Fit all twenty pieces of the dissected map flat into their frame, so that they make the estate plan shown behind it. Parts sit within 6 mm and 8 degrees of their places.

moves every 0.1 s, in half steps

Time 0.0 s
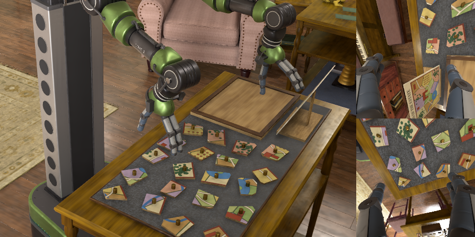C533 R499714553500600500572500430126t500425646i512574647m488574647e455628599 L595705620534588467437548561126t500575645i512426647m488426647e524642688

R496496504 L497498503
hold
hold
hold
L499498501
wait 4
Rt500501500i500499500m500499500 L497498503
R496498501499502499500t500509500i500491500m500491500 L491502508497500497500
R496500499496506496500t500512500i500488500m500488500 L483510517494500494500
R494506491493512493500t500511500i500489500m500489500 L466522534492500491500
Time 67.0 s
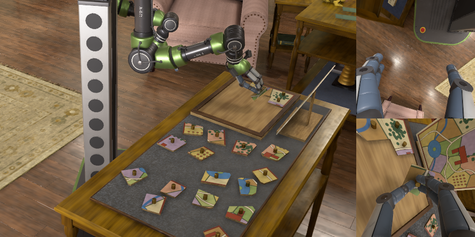C533 R588738682565576494556447436003t500491645i512509647m488511647e482716690 L496781800516599499401516503126t500575645i512426647m488426647e423694802

R535512578555554542500
R533514574548556549500
R533518571538556556500
R532520570530556560500
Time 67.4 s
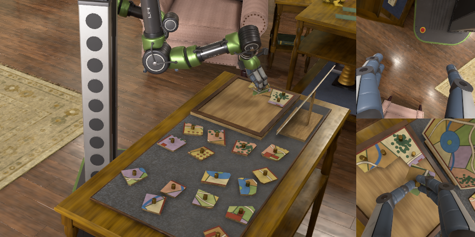C533 R593741694543590500540481410003t500491645i512509647m488511647e495715688 L496781800516599500401516503126t500575645i512426647m488426647e423694802

R530526568521556561500
R528532563513554560500
R523540553505546551500
R517544540502536540500
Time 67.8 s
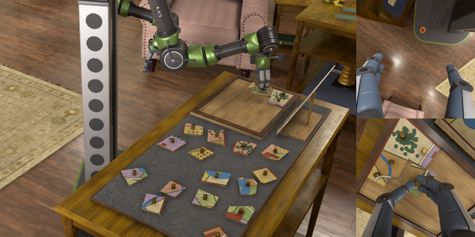C533 R597747704511599500515499401003t500491645i512509647m488511647e510711689 L496781800516599499401516503126t500575645i512426647m488426647e423694802

R510540524500522525500
R504532513
hold
R499508501
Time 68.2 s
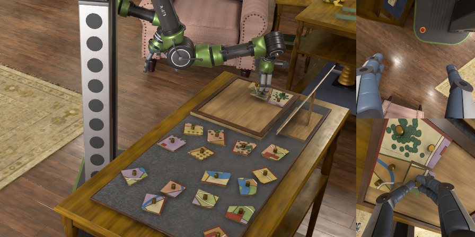C533 R598752708499600500506500400003t500491645i512509647m488511647e514710690 L496781800516599499401516503126t500575645i512426647m488426647e423694802

hold
hold
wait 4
R496498499
hold
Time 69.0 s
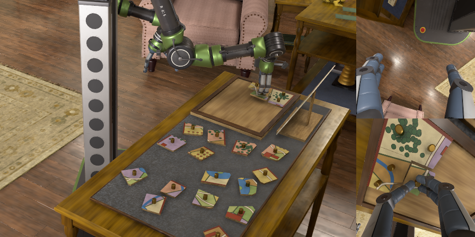C533 R598753707500600500506500400003t500491645i512509647m488511647e514710690 L496781800516599499401516503126t500575645i512426647m488426647e423694802

hold
hold
R500502500
R503504500500498500500
R503510500
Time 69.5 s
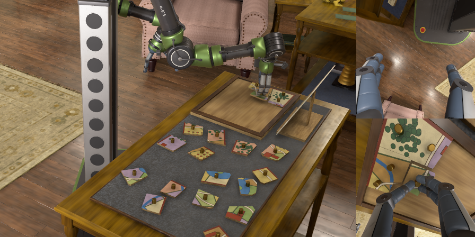C533 R598753707500600500506500400003t500491645i512509647m488511647e514710690 L496781800516599499401516503126t500575645i512426647m488426647e423694802

R500514500
R501514501
R503512503
R504510504
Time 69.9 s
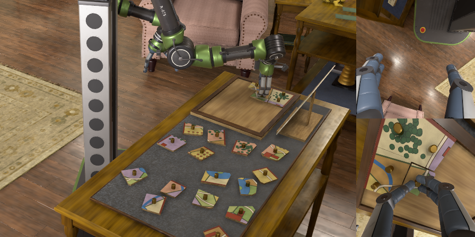C533 R599755707499600500507500400003t500491645i512509647m488511647e515710690 L496781800516599499401516503126t500575645i512426647m488426647e423694802

R503510503t500502500
Rt500501500i500499500m500499500
Rt500499500i500501500m500501500
R497502500t500498500i500503500m500503500
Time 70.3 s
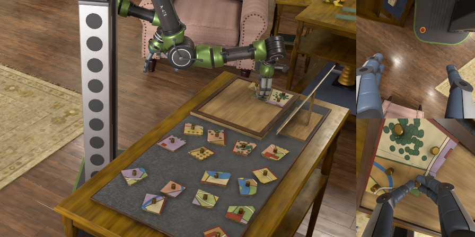C533 R599757708500600500507500400003t500490646i512509647m488512647e515710690 L496781800516599499401516503126t500575645i512426647m488426647e423694802

Rt500496500i500504500m500504500
Rt500495500i500505500m500505500
Rt500495500i500505500m500503500
Rt500495500i500503500m500501500
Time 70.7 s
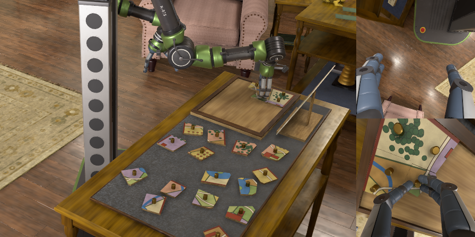C533 R599757708500600500507500400013t500486645i512514647m488516647e515710690 L496781800516599499401516503126t500575645i512426647m488426647e423694802

R497496500t500496500
R500482500
R499466499501498499500t500500501
R493450493500494494500t500501500
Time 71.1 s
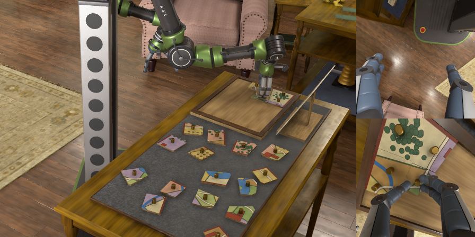C533 R599755708500600500507500400017t500482646i512515647m488516647e515710690 L496781800516599499401516503126t500575645i512426647m488426647e423694802

R482446484502490487500
R465448467500480472500
R451454450499470459500
R440464433494460448500
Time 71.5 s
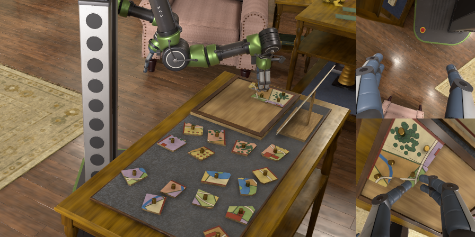C533 R596747704512599501516499401016t500483645i512515647m488516647e508712689 L496781800516599499401516503126t500575645i512426647m488426647e423694802

R436470420487454440500
R436476412478452440500
R439478406468452442500
R442480400458452449500
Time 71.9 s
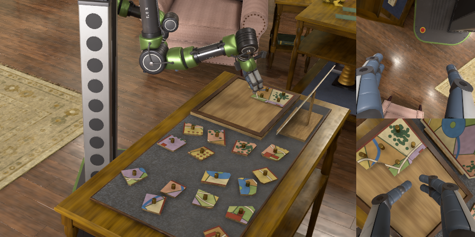C533 R587742690544590499537481409016t500483645i512516647m488516647e488716689 L496781800516599499401516503126t500575645i512426647m488426647e423694802

R445484392450454454500
R446488388440456464500
R446492382432458477500
R446494379427460488500
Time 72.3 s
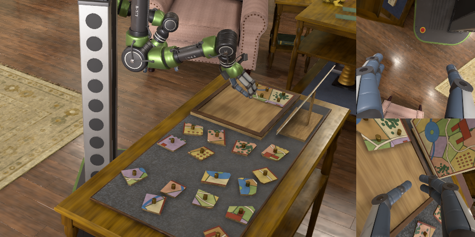C533 R579740672564576488549447431016t500483645i512516647m488516647e474716692 L496781800516599499401516503126t500575645i512426647m488426647e423694802

R445496378425460501500
R441500379425462515500
R436502383426464525500
R429504387432466536500
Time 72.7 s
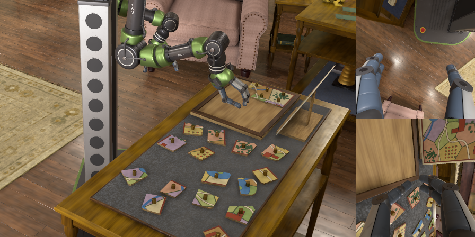C533 R570739652567570473563428469016t500483645i512516647m488516647e469715695 L496781800516599499401516503126t500575645i512426647m488426647e423694802

R422504392437464545500
R411506400446464553500
R402508408453462560500
R392512418467462566500
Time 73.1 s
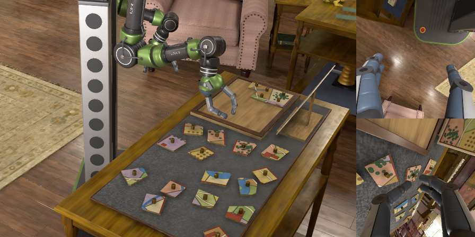C533 R556740636555575463582443505016t500483645i512516647m488516647e468715697 L496781800516599499401516503126t500575645i512426647m488426647e423694802

R385514428478460572500
R378518441492460572500
R375522452506458572500
R372528460522460568500
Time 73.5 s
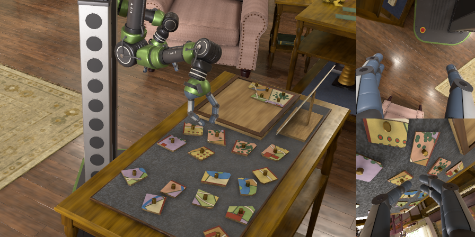C533 R537743625532589467593478529016t500483645i512516647m488516647e469715699 L496781800516599499401516503126t500575645i512426647m488426647e423694802

R374534469533460563500
R381540476540464553500
R394544483541468541500
R422540489534476529500
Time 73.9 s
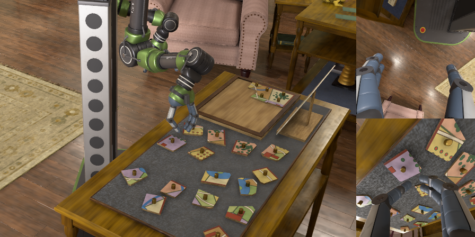C533 R517749622508599490589498546016t500483645i512516647m488516647e474715698 L496781800516599499401516503126t500575645i512426647m488426647e423694802

R448532495522484517500
R475520497511492509500
hold
hold
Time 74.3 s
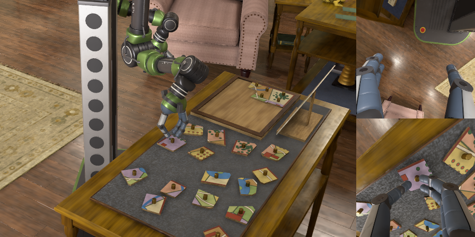C533 R510754621500600500585500552016t500483645i512516647m488516647e475715698 L496781800516599500401516503126t500575645i512426647m488426647e423694802

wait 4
R501500501
hold
hold
hold
R501514501
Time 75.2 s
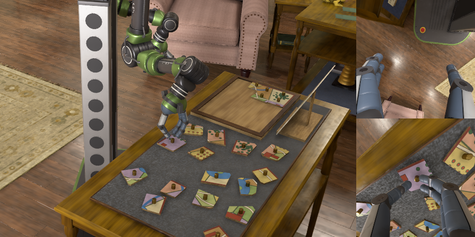C533 R510754621500600500585500552016t500483645i512516647m488516647e475716698 L496781800516599500401516503126t500575645i512426647m488426647e423694802

R501528501t500504500i500496500m500496500
R501534501501500501500t500505500i500495500m500495500
R500528500t500505500i500495500m500495500
Rt500505500i500495500m500495500
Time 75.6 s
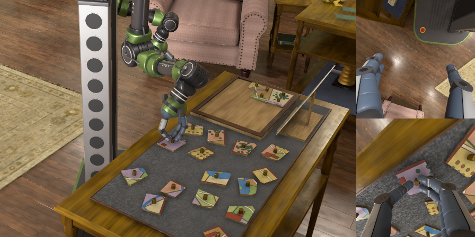C533 R510758621500600500585500552007t500487645i512512647m488512647e475715698 L496781800516599500401516503126t500575645i512426647m488426647e423694802

R500508500t500505500i500495500m500495500
Rt500501500i500499500m500497500
Rt500502499i500498499m500498499
Rm500499499
R500498500
R500480500
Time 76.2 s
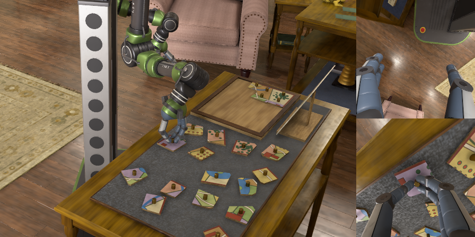C533 R510759621499600501585500552003t500489646i512509647m488510647e475715698 L496781800516599500401516503126t500575645i512426647m488426647e423694802

R501458501499500499500
R508438500493504496500
R523430500487510493500
R545434500476520484500
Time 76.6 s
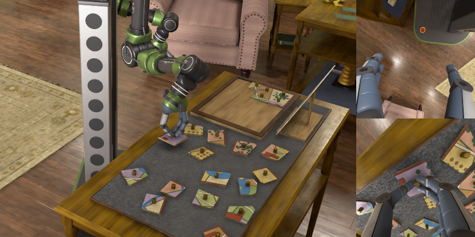C533 R511752621501600498586500551003t500489646i512509647m488510647e475716698 L496781800516599500401516503126t500575645i512426647m488426647e423694802

R569444502465528473500
R589456502459538461500
R600466505458544451500
R606472508465548442500
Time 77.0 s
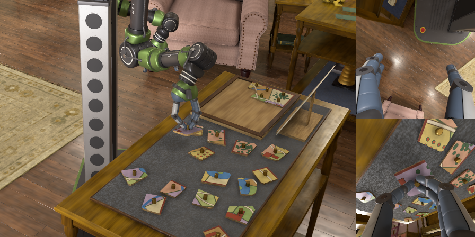C533 R524744621516596476593493535003t500489646i512509647m488510647e473715697 L496781800516599500401516503126t500575645i512426647m488426647e423694802

R607476512472548435500
R607480518485550431500
R607482524498550429500
R606486528512550429500
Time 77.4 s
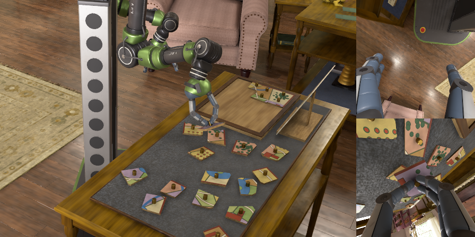C533 R542740623539582458592462512003t500489646i512509647m488510647e471715697 L496781800516599500401516503126t500575645i512426647m488426647e423694802

R603488534523548430500
R596492541535546435500
R590494546543546438500
R583494553551546447500
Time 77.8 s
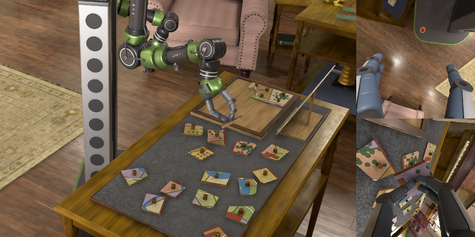C533 R559738629556571456571432481003t500489646i512509647m488510647e473716695 L496781800516599500401516503126t500575645i512426647m488426647e423694802

R576496557559546451500
R570498563565546461500
R564502566568546470500
R560502567570546480500
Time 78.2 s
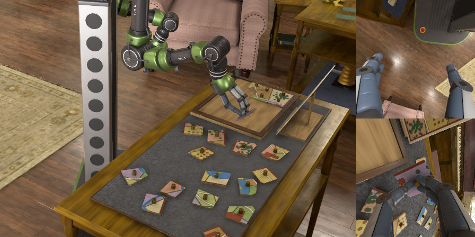C533 R570738639562570464545431443003t500489646i512509647m488510647e476716693 L496781800516599500401516503126t500575645i512426647m488426647e423694802

R554504570571548489500
R552506570572550499500
R547508571571552509500
R546510570565554518500
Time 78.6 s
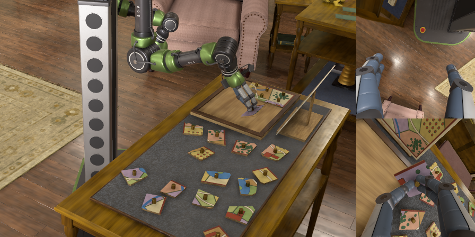C533 R579739650555580477522459412003t500489646i512509647m488510647e482716689 L496781800516599500401516503126t500575645i512426647m488426647e423694802

R544512571561556525500
R544514571555560530500
R544516571551562534500
R546516573543566536500
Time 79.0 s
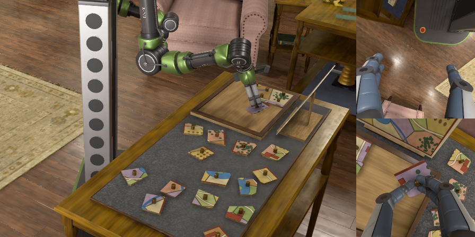C533 R586742662536593489495490401003t500489646i512509647m488510647e491715685 L496781800516599500401516503126t500575645i512426647m488426647e423694802

R549516575538570536500
R553514577531574534500
R557512576525576531500
R563514573518578527500
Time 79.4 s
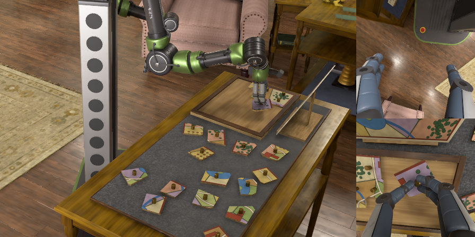C533 R594745674514599497458503410003t500489646i512509647m488510647e499714684 L496781800516599500401516503126t500575645i512426647m488426647e423694802

R564520569514576523500
R559528557508566517500
R548534543506552511500
R531534526501532507500
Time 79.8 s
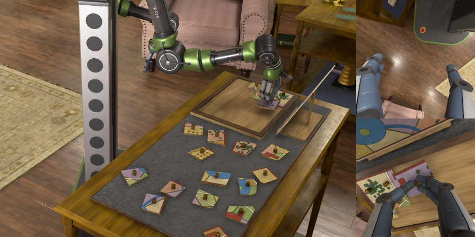C533 R603749683501600500427501432003t500489646i512509647m488510647e506712686 L496781800516599500401516503126t500575645i512426647m488426647e423694802

R515528513
R504518504500506500500
R499508501
hold
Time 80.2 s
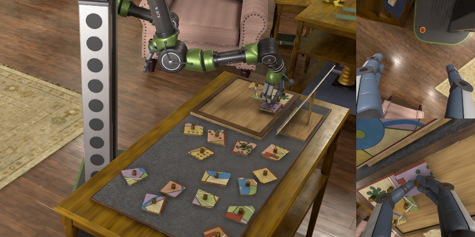C533 R605753685500600500422500437003t500489646i512509647m488510647e507712686 L496781800516599499401516503126t500575645i512426647m488426647e423694802

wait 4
R497498500
hold
hold
R497498500500502500500
R499502499
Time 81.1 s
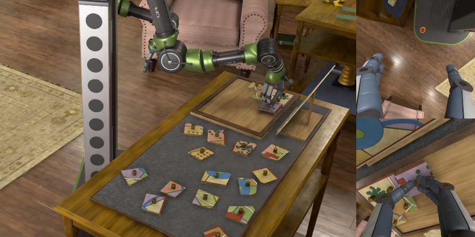C533 R605753685500600500422500438003t500489646i512509647m488510647e507712686 L496781800516599499401516503126t500575645i512426647m488426647e423694802

R499508499
R500512500
R503514503
R507512507
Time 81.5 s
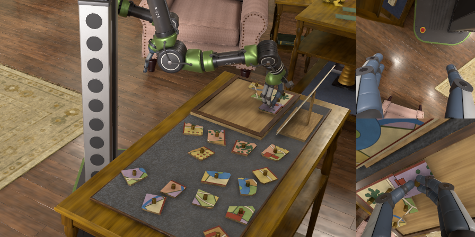C533 R605755685500600500421500438003t500489646i512509647m488510647e507712686 L496781800516599499401516503126t500575645i512426647m488426647e423694802

R507510507
R504508504i500499499
R501506501t500501500i500499500m500499500
Rt500499500i500501500m500501500
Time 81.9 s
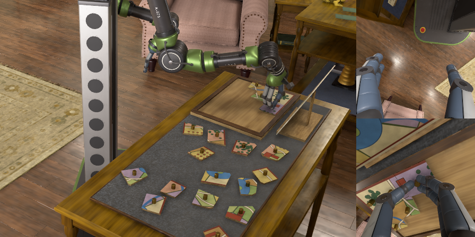C533 R606756686500600500421500438004t500489646i512510647m488510647e508712686 L496781800516599499401516503126t500575645i512426647m488426647e423694802

Rt500497500i500502500m500502500
Rt500496500i500504500m500504500
Rt500495500i500505500m500505500
Ri500505500m500505500
Ri500503500m500503500
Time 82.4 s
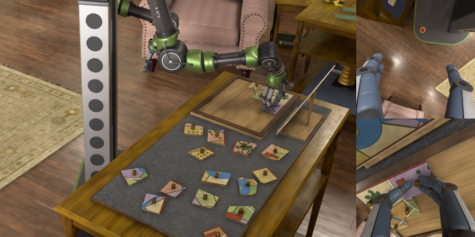C533 R606757686500600500421500438014t500484646i512515647m488515647e508712686 L496781800516599499401516503126t500575645i512426647m488426647e423694802

R497496500i500501500m500501500
R497482500
R496466499
R492454489
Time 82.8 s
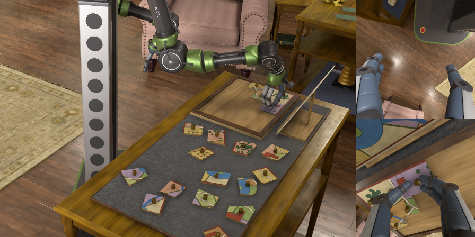C533 R606755686500600500422500438016t500483646i512516647m488516647e508712686 L496781800516599499401516503126t500575645i512426647m488426647e423694802

R483452472
R471462439
R456474406
R446486376
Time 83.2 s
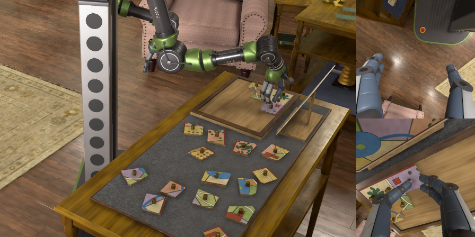C533 R603748678500600500421500438016t500483646i512516647m488516647e506712685 L496781800516599499401516503126t500575645i512426647m488426647e423694802

R442494358
R444498348
R448502344500498500500
R454502341
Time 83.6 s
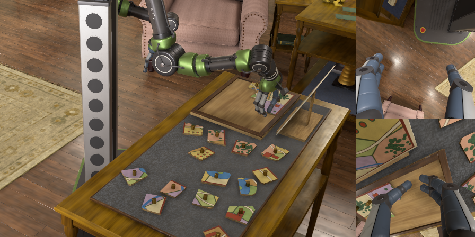C533 R594748655501600500422501438016t500483646i512516647m488516647e504712679 L496781800516599499401516503126t500575645i512426647m488426647e423694802

R459502338
R465502338499498501500
R471502336
R476502336
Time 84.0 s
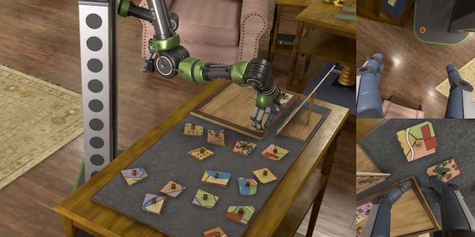C533 R589749629500600500422500437016t500483646i512516647m488516647e508710669 L496781800516599499401516503126t500575645i512426647m488426647e423694802

R481502334
R485502336
R489506337
R493514350
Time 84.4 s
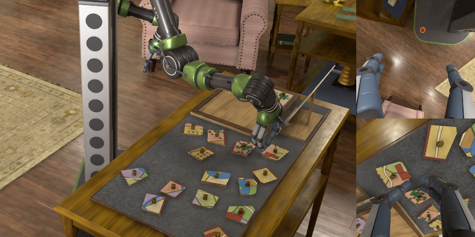C533 R586750602500600501422500437016t500483646i512516647m488516647e514702654 L496781800516599500401516503126t500575645i512426647m488426647e423694802

R497520368
R498520404499498499500
R499516439
R497510472
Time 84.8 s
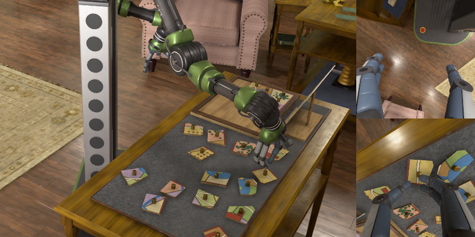C533 R586753584500600501423501436016t500483646i512516647m488516647e519692640 L496781800516599500401516503126t500575645i512426647m488426647e423694802

hold
R499500499499500501500
hold
hold
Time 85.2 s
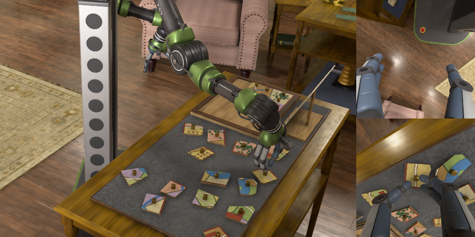C533 R586754582500600500423500436016t500483646i512516647m488516647e520691639 L496781800516599500401516503126t500575645i512426647m488426647e423694802

hold
R499512501
R500526503t500505500i500495500m500495500
R500532503t500506500m500494500
